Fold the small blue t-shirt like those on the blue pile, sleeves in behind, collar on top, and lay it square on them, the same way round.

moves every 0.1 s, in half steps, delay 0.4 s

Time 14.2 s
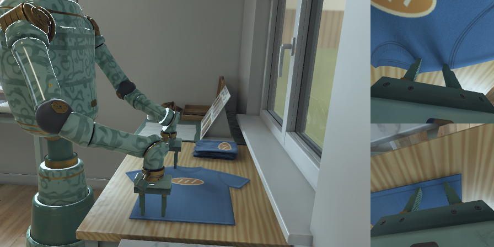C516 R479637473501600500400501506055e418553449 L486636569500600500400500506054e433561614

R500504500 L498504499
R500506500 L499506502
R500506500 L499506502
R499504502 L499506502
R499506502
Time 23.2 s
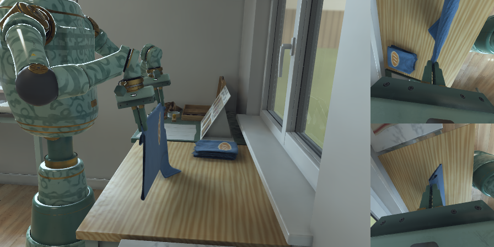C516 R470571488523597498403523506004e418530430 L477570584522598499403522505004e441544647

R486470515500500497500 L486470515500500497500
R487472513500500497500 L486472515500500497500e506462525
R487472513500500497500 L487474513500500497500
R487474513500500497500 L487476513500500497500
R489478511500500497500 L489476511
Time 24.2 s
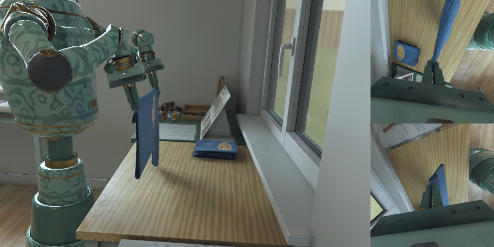C516 R463556495529596498404529505004e425521430 L471555591528596499404528505004e444528659

hold
hold
hold
R500498500
hold
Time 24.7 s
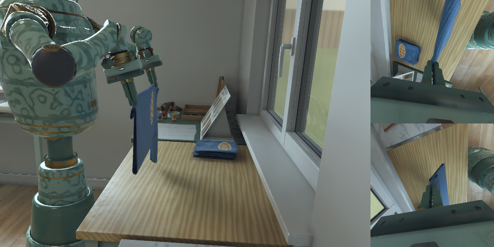C516 R462553497529596498405529505004e427519431 L469552593529596499404529505004e443524661

hold
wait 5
R507504498501500498500e494514501 L506502499
R515506497 L510508500500500497500
R521512496 L516512499
R521514499 L518516499
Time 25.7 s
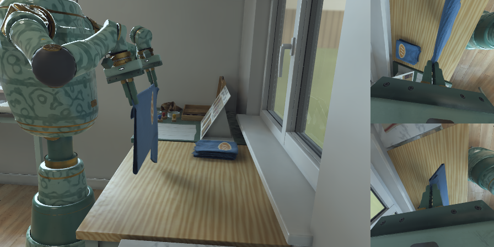C516 R462553497529596498405530505004e427519431 L469552593529596499404529505004e443524661

R523518500 L521518499
R523518500 L524518498
R527516498 L527516498
R530516498 L528516499e495524486
R532514497 L532514497e497524485
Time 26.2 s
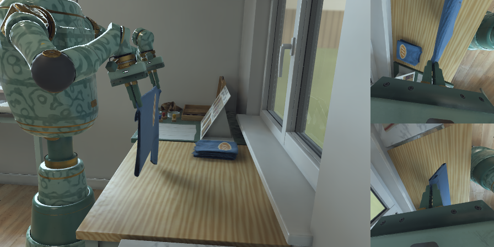C516 R466555496530595498405530506004e426522431 L473555593529596498405530505004e443528660

R535512497 L535512497e499522482
R537512498 L538512497
R538512499 L540512498
R540512498 L540512498
R540514498 L540514498
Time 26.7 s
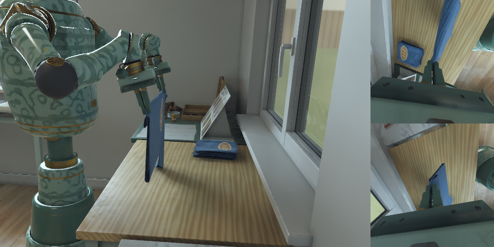C516 R473560496530595498405530505004e427526434 L480559592529596499405529505004e442533657

R538518497e504522518 L537520498
R535522497 L535522497
R534526499 L534526499
R534528499 L534528499e496526476
R532530497 L534530499
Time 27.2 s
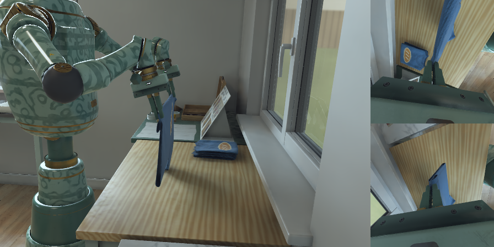C516 R483564495530596498405530506004e429530438 L490563592529596499404529505004e443537652

R531532499 L532532497
R530534498501500498500 L530532498
R528532499 L528532499
R527532498 L527532498500500497500
R526532500 L526534500
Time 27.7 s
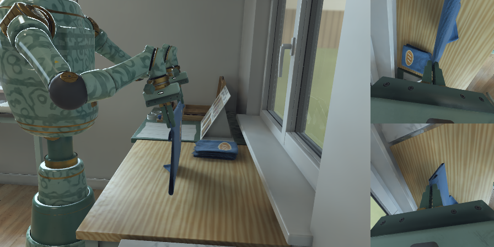C516 R493571495530596498405530505004e431535443 L500570591529596499404529505004e442543646

R524532498 L524534498
R524532498 L523532500500500497500
R521532499500500497500 L521532499
R518532499 L518532499500500497500
R517532501500500497500 L518530499500500497500
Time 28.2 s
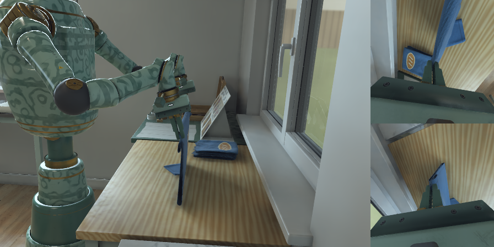C516 R500580494530595499405530506004e431539447 L507579591529596499405529505004e442546641

R518530499500500497500 L517530501
R516528499 L516528499500500497500
R513526500501500496500 L514526498501500496500
R511524499 L511524499499500494500
R510522497499500494500 L510524500
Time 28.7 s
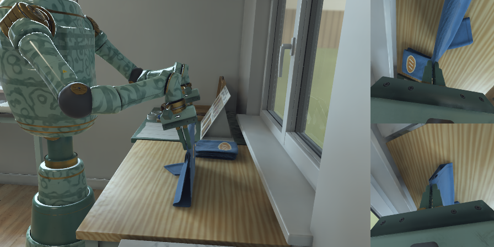C516 R506589494531595499405531506004e432542451 L513588591531595498405531505004e442548638

R508522499 L509522502500500497500
R507520501 L507518501500500497500
R504510501 L503510500
hold
hold
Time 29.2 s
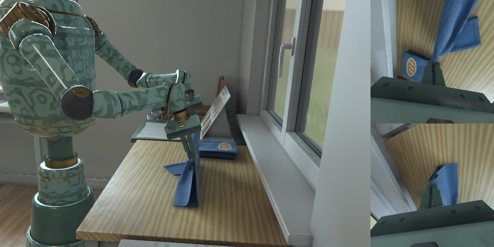C516 R510596494533594499406533506004e432544454 L517595590533594498406533505004e441549636

hold
hold
hold
hold
hold
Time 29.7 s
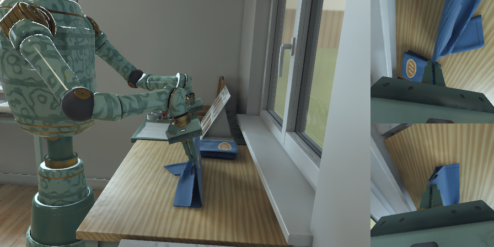C516 R511598494534594498406534505004e432545455 L518598590534594498406534505004e441550635

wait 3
R498494499 L498492499
R497488498 L497486500
R496482499 L497482500
R494478501499500502500 L496480502
R494476501 L494476501500500503500
R496476499500500503500 L494474501
R493474499 L493474499500500503500
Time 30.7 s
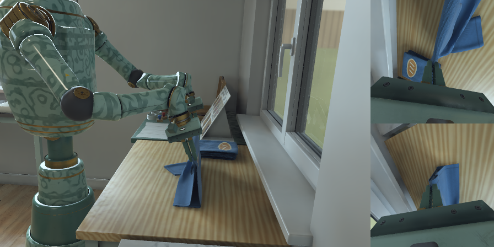C516 R511597494534594498406534505004e432545454 L517596590534594498406534505004e441550636

R492474501500500503500 L492474501
R490476500 L489476501500500503500
R489476501500500503500 L489478501
R487478500 L489478501500500503500
R487480500 L487480500
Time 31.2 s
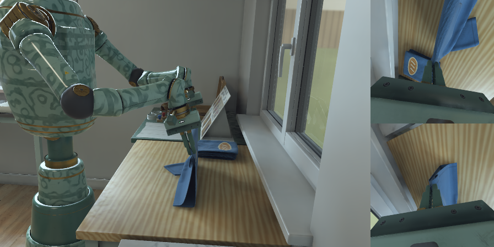C516 R509592494532595498406533505004e433543453 L516591590533595498406533505004e442548637

R488484499499500502500 L487482500
R490486500 L490486500500500503500
R494492501 L494492501
R497496500502500501500
hold
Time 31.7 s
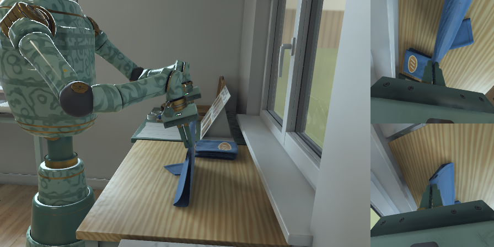C516 R506585494531595499405531505004e433541451 L513585591531595498405531505004e443547638

R500498500500500500500
hold
hold
hold
hold
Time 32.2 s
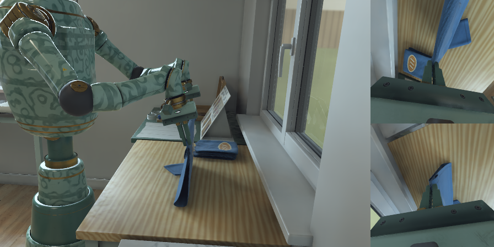C516 R505584494530595499405530505004e433540450 L512583591529596498405529505004e443547639

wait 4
R506498499 L506498502
R513498500 L513498500
R518498499 L518498499500500497500
R518500499 L521500499
R518500499 L521500499
R521498499498500499500 L521500499
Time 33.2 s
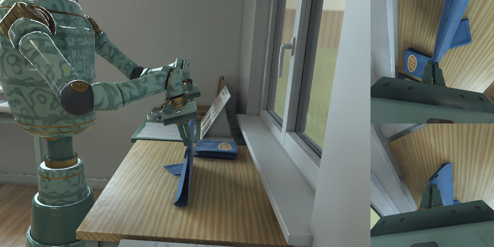C516 R506584494530595499405530505004e433540450 L513583591529596498405529505004e443546639

R522500497 L521500499
R521502499 L521500499
R521506499 L521506499
R521510499500500497500 L521512499500500497500
R521516499 L520518500
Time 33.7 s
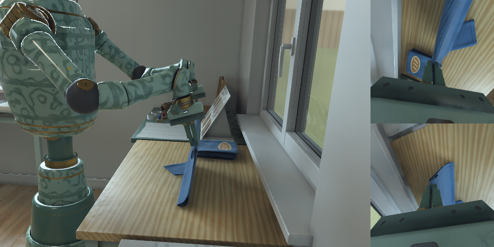C516 R512584494530595498405530505004e436539453 L519584590530595498405530505004e446545636

R518522499501500496500 L520520500501500496500
R517522498499500494500 L517520501501500496500
R514522498 L514520498499500494500
R513520500500500497500 L511520499
R510518500500500497500 L510520500500500497500
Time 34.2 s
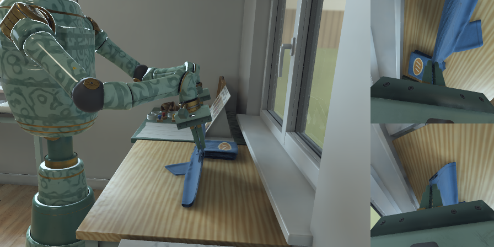C516 R517587493530595498405531505004e439539457 L524587590531595498405531505004e448544633

R507518501500500497500 L508518499
R506518499500500497500 L507516501500500497500
R504516498 L504514501
R503512500 L502514501
R500508500
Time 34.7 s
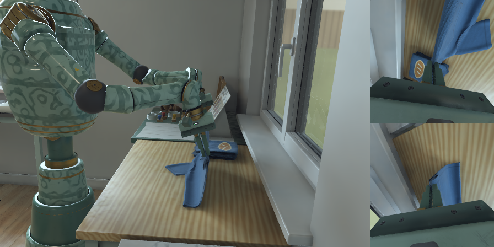C516 R521593493533594498406533505004e439541460 L528593590534594498406534505004e448545630

R500502500 L500502500
hold
hold
hold
hold
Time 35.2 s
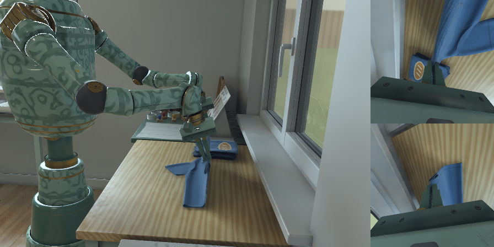C516 R522596493534594498406534505004e439542461 L529596590534594498406534505004e448545629

hold
R497498500
hold
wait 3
R498506499501500496500 L497506500500500497500
R496516499 L494514501501500496500
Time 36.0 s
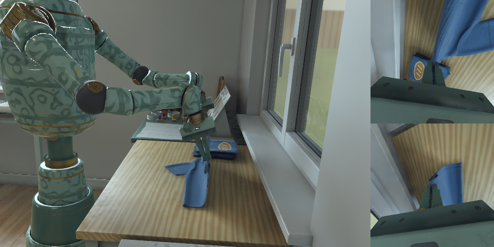C516 R522596493534594498406534505004e439542461 L529596590534594498406534505004e448545629

R493520499501500496500 L492520501501500496500
R492520501499500494500 L490522500499500494500
R489522501501500493500 L489522501499500494500
R486522502501500493500 L486522502501500493500
R484522501501500493500 L484522501501500493500
R481524498499500492500 L482524501499500492500
R479524501499500492500 L479524501499500492500
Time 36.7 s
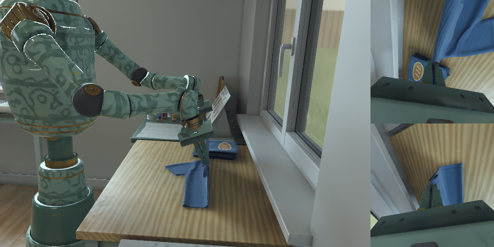C516 R521600493537593498407537505004e437544460 L528600590537593498407537505004e446547630

R476524502499500492500 L476524502499500492500
R473524502499500492500 L473524502499500492500
R472524501499500492500 L470524502499500492500
R472524501499500492500 L472522501499500492500
R472524501501500493500 L472524501499500492500
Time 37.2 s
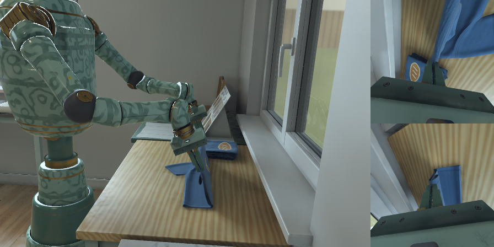C516 R517606493543590498410543505004e432548458 L524606590543590498410543505004e441551633

R470524502501500493500 L470524502501500493500
R470524502500500490500 L468524503501500493500
R470522502500500490500 L469524501499500492500
R469524501499500492500 L470524502500500490500
R470524502499500492500 L470524502500500490500
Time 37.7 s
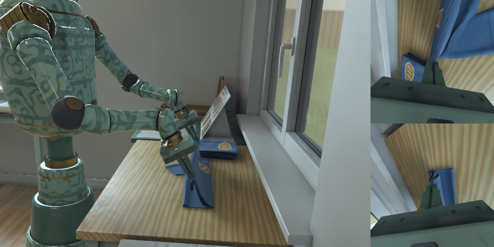C516 R510613494549587498413549505004e424552455 L517612590550587497413550505004e433556637

R470524502499500492500 L470524502499500492500
R470524502499500492500 L470524502499500492500
R472524501499500492500 L472522501501500493500
R474522500501500493500 L473522502501500493500
R474520500501500493500 L473522502501500493500
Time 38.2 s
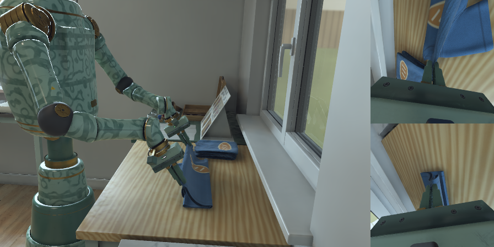C516 R502619494556583497417556505004e416555453 L509619591556583497417556505004e426559640

R473520502501502493500 L475520503499500492500
R473520502498500493500 L473520502498500493500
R478518503499500494500 L476518502499500494500
R479516501499500494500 L477516500499500494500
R480516500501500493500 L480516500499500494500
